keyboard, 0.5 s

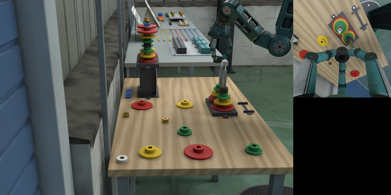R 329 380 1578, 0 100 -2, 39 -2 -92, 33, tips 0 -26 152, 22 13 152, -21 12 152. Base. Camera 650, 0 35 94, 100 1 0

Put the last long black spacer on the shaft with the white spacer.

> d28 r8 w46 e12 x15
